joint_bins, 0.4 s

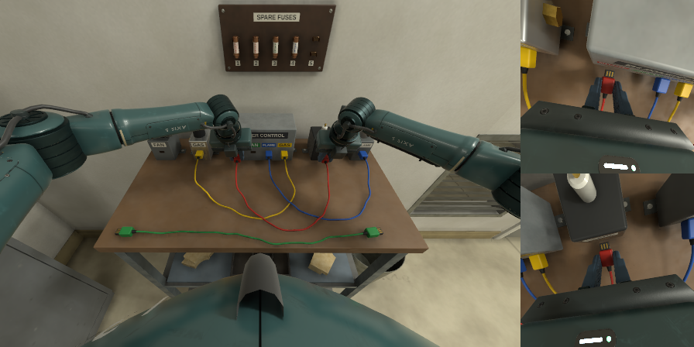R joints 73 40 -79 85 -116 73 -133, 596 -211 47, 36 4 -93, 0 -100 -4, 21. L joints 85 21 -96 77 -110 68 -119, 599 75 51, 35 -5 -93, -1 -100 5, 21. Torso joints 404. Base. Head 0 46. Camera 110 0 474, 70 0 -72, 0 -100 0

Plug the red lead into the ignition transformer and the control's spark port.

129 121 129 112 130 123 119 0 127 122 130 111 131 123 116 0 128 128 128 128 128 128
